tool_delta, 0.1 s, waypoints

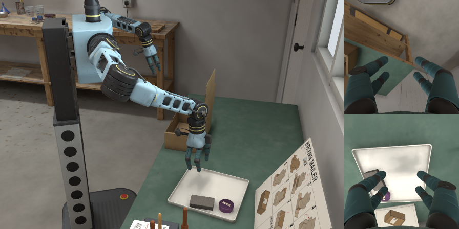R 106 750 1065, 8 100 -4, 45 0 90, 60, tips 19 -38 131, 19 38 131, -19 38 131, -19 -38 131. L -91 636 1805, 26 96 5, -25 2 97, 52, tips 19 34 131, 19 -34 131, -19 -34 131, -19 34 131. Base. Camera 1619, 0 46 89, 100 -1 0

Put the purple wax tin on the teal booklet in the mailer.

R384432532501495508499t500501500i500501500m500501500r500499500 L500500500500500500501t500500500i500499500m500500500r500500500 B500499501
